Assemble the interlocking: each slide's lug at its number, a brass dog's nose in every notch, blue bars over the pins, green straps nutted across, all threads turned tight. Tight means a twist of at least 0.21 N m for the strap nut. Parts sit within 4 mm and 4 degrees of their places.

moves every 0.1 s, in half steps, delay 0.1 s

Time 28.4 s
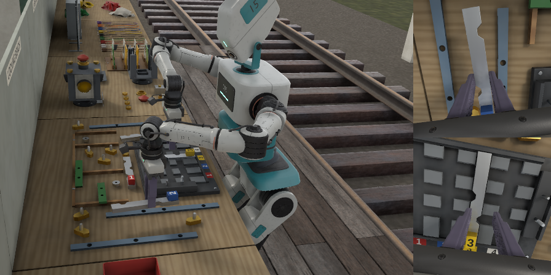C525 R473714673500600500474500597042e456635746 L464712570499600499466500594028e538646555

R463488568500494500500 L520484611502504499500e482486509
R462496571502492499500 L522494614502504499500e474492511
R460500572503492501500 L522496614502504499500e466486517
R462502571501494502500 L522496614502504499500
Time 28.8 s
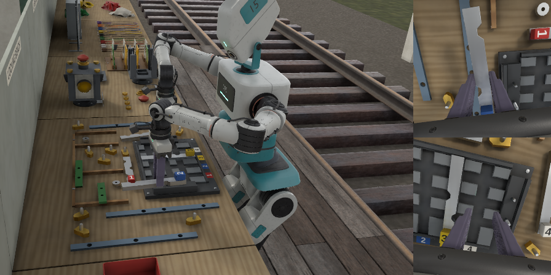C525 R464710690501600500468501595042e459637767 L470708597500600499469501595028e533642558

R462500571500494500500 L522496614502504499500
R460500572500494500500e527510567 L521494615500506500500
R460502572501494502500e529508562 L522494614500506500500
R461506569501494502500e529514557 L522498614
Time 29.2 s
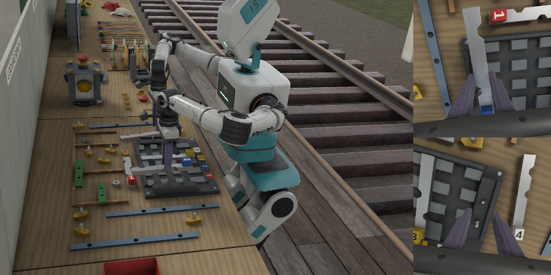C525 R455710705500600499464501593042e465639782 L474708622500600499472501596028e520638566

R463512568503494501500e528516551 L521502613503504501500
R465524563502494499500e526518543 L520516605
R469534554500494500500 L518530592502504499500
R481536537501496502500 L513540561
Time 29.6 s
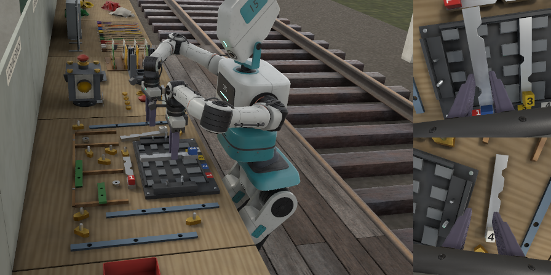C525 R447714720501600499459501591042e471644792 L479712646500600499474500597028e507637579

R491532518501496502500 L504540525
R497520504 L502526504
hold
L500496500
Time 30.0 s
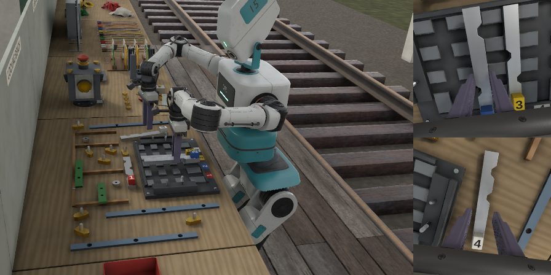C525 R445720723500600500457500590042e472646794 L480719651500600500475500597028e504641581

L498494501500502500500
hold
hold
R501514502 L502508499
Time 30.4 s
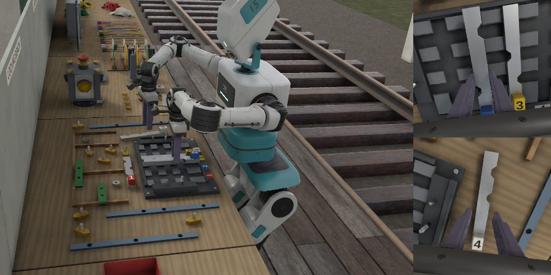C525 R445720723500600500457500590042e472646794 L480719651500600500476500597028e504641581

R502530504 L500520500
R501540502 L500522500500498500500
R500540500 L500518500
R502528499 L502514499
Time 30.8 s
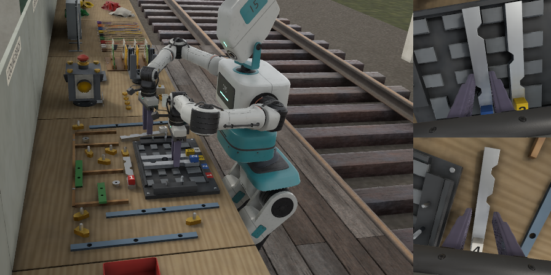C525 R445728724500600500457500590042e471649793 L480725651500600500475500597028e503644581

R502516499 L500508500
R500506500
hold
hold
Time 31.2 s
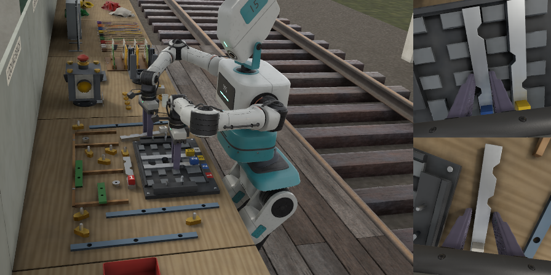C525 R445730724500600500457500590042e471650793 L480726651500600500476500597028e503645581

L500494500
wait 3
R500500500500502500460 L500500500500500500510
R500500500500502500460
R500500500500500500460
hold
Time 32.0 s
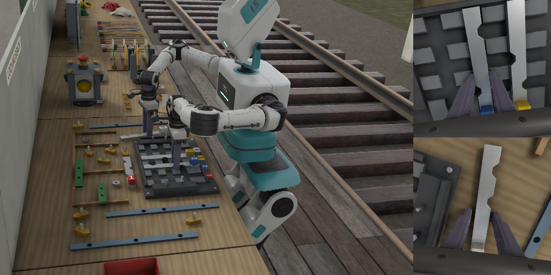C525 R445730724500600500457500590035e471650793 L480726651500600500476500597038e503645581

R500500500500500500465
hold
R500498500
R502482499 L499480498500504500500
R502458499 L495454498500508500504
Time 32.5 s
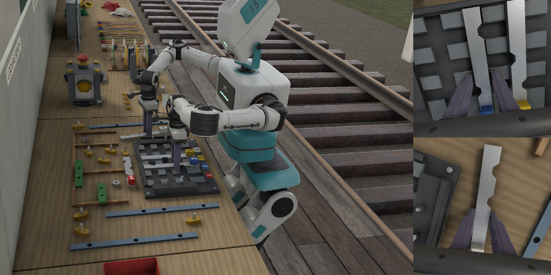C525 R445729724500600500457500590028e471650793 L480725651500600500477500597038e503644581

R505426488500502500500 L478438493500528500500
R513406478500504500500 L457436486500552500500
R527412457501508502500 L438452480500568500500
R543432435501510502500e476460456 L426474477500574500500
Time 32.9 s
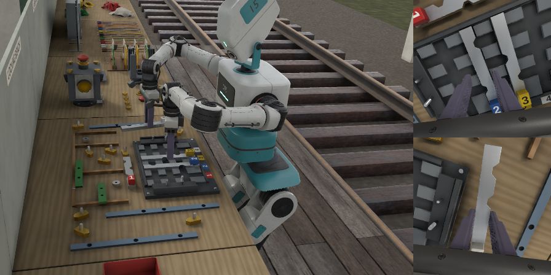C525 R448713719500600500461500592028e470644791 L471712648500600500511500599042e504640581

R554460421500510500500e468464442 L418490475498578501500
R559482414497510499500e465472428 L415498474498578501500
R561498413499510498500e465478422 L416504476501578502500
R558504412500510500500e465484414 L416510476501578502500
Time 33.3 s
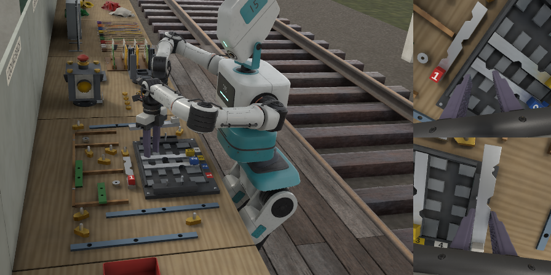C525 R459708703500600501468499595028e464638780 L455711644501600500559499581042e501642584

R555516418498510501500e471492416 L422522475499576503500
R550532430497510499500e478500421 L431534479499572503500
R533540454e484512447 L452538486499558503500
R512540480499504498500e491518473 L477538494499542503500
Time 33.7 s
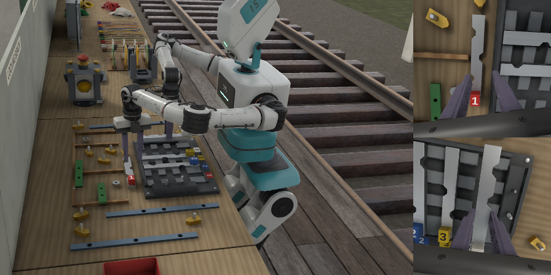C525 R471715686500600501475499597028e457637758 L438717638501600500594499534042e496648591

R503524496e495514496 L493524499499524503500
Re500502500 L498510501
hold
hold
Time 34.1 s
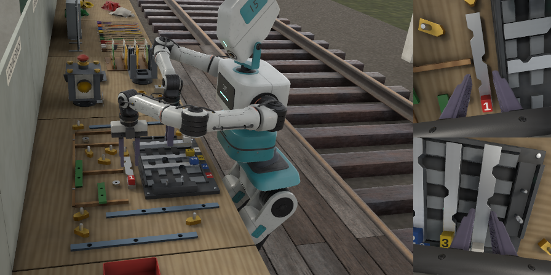C525 R472719685500600500476500597028e456639758 L437720638500600500597500524042e495650591

R500510500 L500514500
R498522501 L500528500501498502500
R500524500500498500500 L500538500
R500518500 L500538500
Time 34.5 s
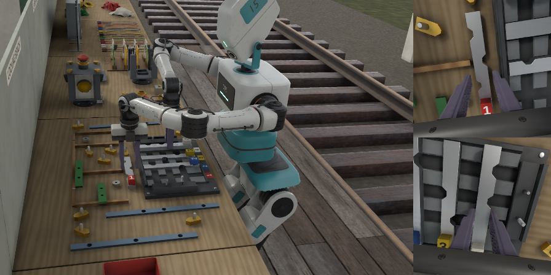C525 R471723685500600500476500597028e456641757 L437724638500600500597500525042e495652591

R500514500 L500528500
R500508500 L500516500
L500506500
hold
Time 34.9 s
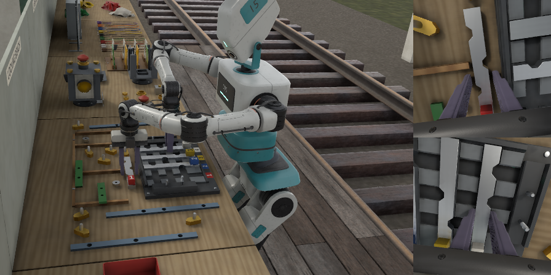C525 R471726685500600500476500597028e456643757 L437730638500600500597500525042e495655591

hold
hold
R500494500
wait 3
R500500500500500500510 L500500500500500500460
L500500500500500500460
L500500500500500500460
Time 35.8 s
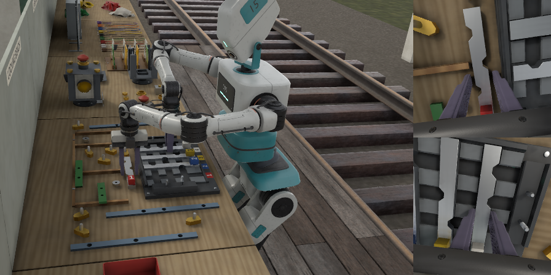C525 R471726685500600500476500597028e456643757 L437730638500600500597500525042e495655591

L500500500500500500467
hold
hold
R500494500 L500492500
R500480500 L502470499500498500500
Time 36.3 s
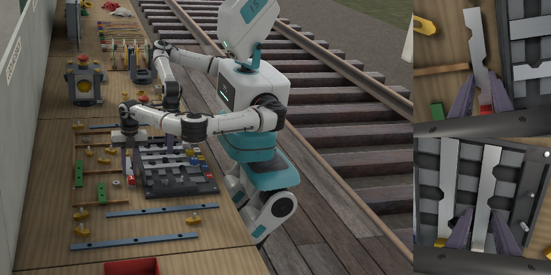C525 R471726685500600500476500597038e456643757 L437730638500600500597500525028e495655591

R503460505 L506440499500490500500
R506444520500502496500 L516414501499470503500
R507440537503504492500 L535408498498452501500
R509450558503506489500 L554422495500442500500e527454466
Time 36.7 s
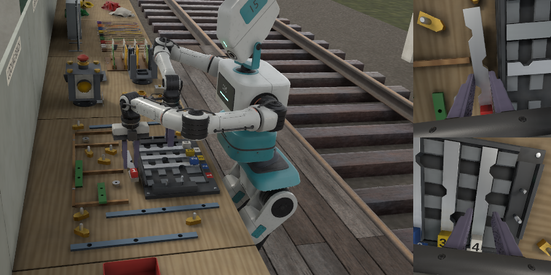C525 R472716688502600500477500597038e458638763 L440717638499600500592501540028e498648588

R510466573503506487500 L569448494502434499500e533466459
R511482584503508487500 L580472495501432497500e537480454
R510494587504508487500 L585486495501432497500e538486456
R512498586504506487500 L589494493499432498500e539488458
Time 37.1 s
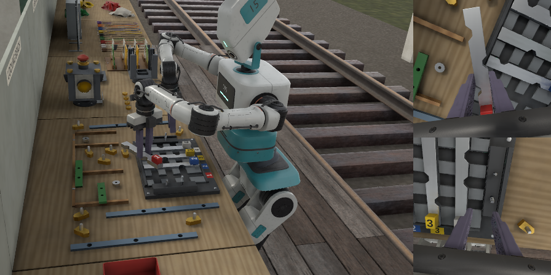C525 R474710705511599501482501598038e465639781 L455708637499600500561501580028e506643578

R512500586503506487500 L589498493501432497500e540490459
R510504587503506487500 L587504494502432499500e540492464
R511512584504506487500 L582512494502434499500e537498468
R512520577504506487500 L573526494501436497500e529506474
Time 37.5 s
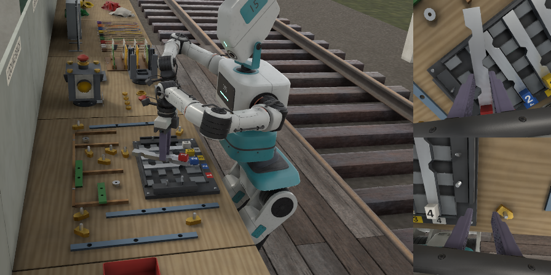C525 R476710724521598502487501599038e476645798 L474709635498600500512500599028e515641569

R508526563503506489500 L556536496501446497500e521510480
R505530540503504492500 L530540498501464497500e507518492
R503526519502502495500 L509532500501482497500e499514498
L502514499e498504501
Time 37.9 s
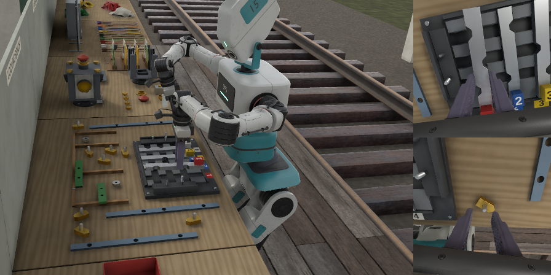C525 R478716735529596502491501600038e483649805 L484718634500600500477500597028e517645567

R501502502
hold
hold
R504514500 L498508501498500501500
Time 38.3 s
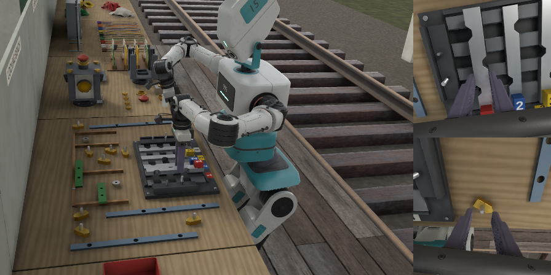C525 R478717736529596503491500600038e483649805 L484719634500600500476500597028e517645567

R510528502 L498520501
R513538503 L501522502
R513538503 L501518502
R510528502 L501514502
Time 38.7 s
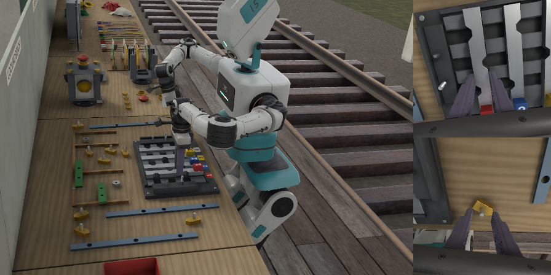C525 R480723736529596503491500600038e483652805 L484724634500600499476501597028e516648567

R504516500 L500508500
R502506499
hold
hold
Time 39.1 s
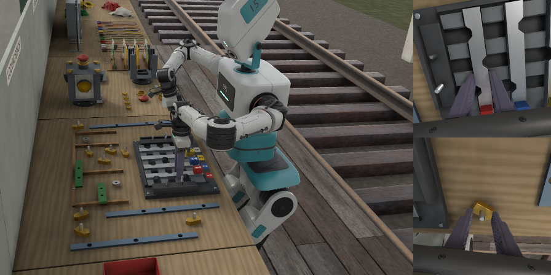C525 R481727736529596503491500600038e483652805 L484726634500600499476500597028e516648567

R500500500 L500496500
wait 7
R500500500500502500462 L500494500500500500510
L500500500
hold
hold
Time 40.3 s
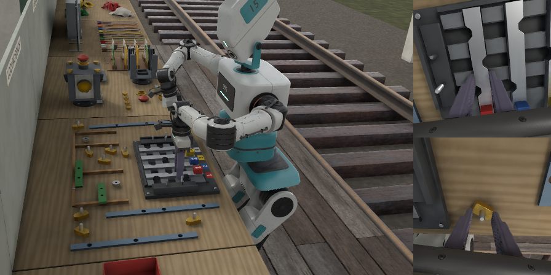C525 R481727736529596502492500600016e484652806 L484726634500600499476500597028e516648567

hold
hold
hold
hold
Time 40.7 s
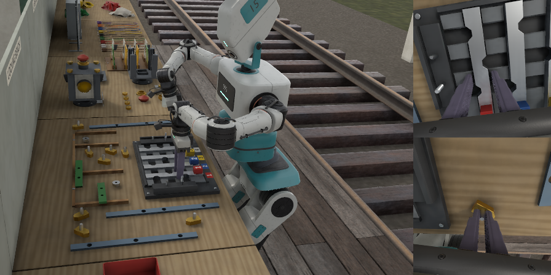C525 R481727736529596502492500600011e484652806 L484726634500600499476500597038e516648567

hold
R500484500 L500488500
R499460498500498500500 L502472499
R498434487500494500500 L505454488501498502500
R498414474502490499500 L508440471501496502500
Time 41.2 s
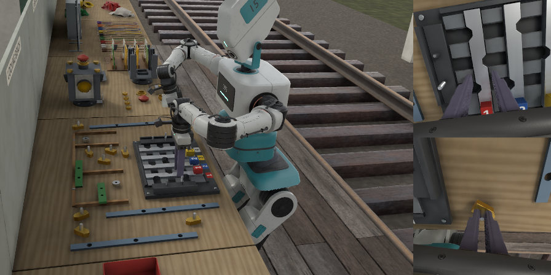C525 R481718735529596503489500599011e483650805 L484720633499600500475500597038e518646566

R493418447502486499500 L512444449500494500500
R490440418500482500500e429452417 L517460428499492498500
R486466397500480500500e423454398 L521478418499492498500
R486486388500480500500 L523490412500492500500
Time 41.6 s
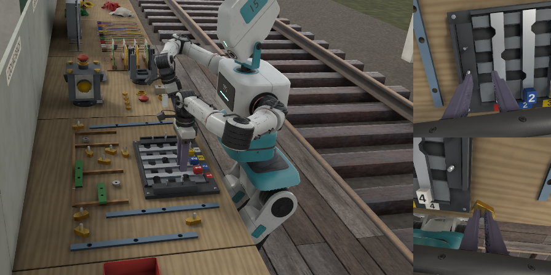C525 R479705719528596508477499597011e469641788 L488711619499600500470500595038e532644558

R487498386497478499500 L522498410500492500500
R487502386497478499500 L522500410499490498500
R484500385498480501500e464488377 L524500411499490498500
R482500386498480501500 L523500412500492500500
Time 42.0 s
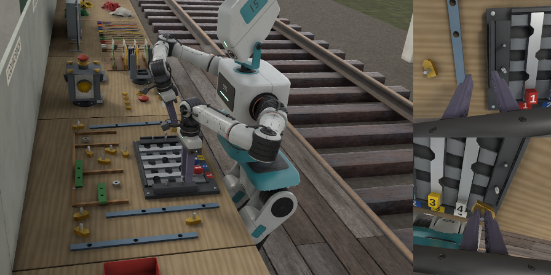C525 R476704693528595513461499592011e457638760 L493710599499600500463499593038e552648552

R483502387498480501500 L522502410500492500500
R483506387498478501500 L522504410497492499500
R483516392498478501500 L522512415497492499500
R484526398496480502500 L521520422500492500500
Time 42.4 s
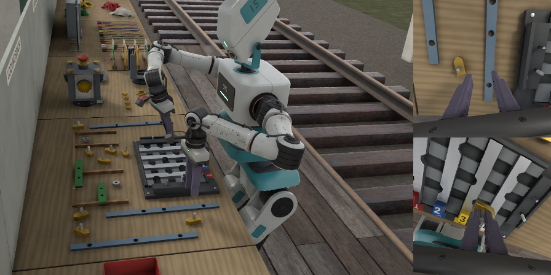C525 R473705671526595517448499585011e455639739 L498711582500600500459500591038e564651550

R488538428496486502500 L517526440500494500500
R492544466499492503500e507518461 L509530464497496499500
R494536492498496501500e501512488 L503522485497496499500
R497516499
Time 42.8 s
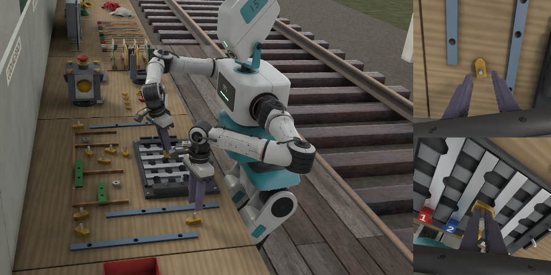C525 R471714658523596518440500580011e458644721 L501717571500600500454500589038e573654551

L500502500
hold
hold
R498506501 L500510500500502500500
R498518501 L499524498
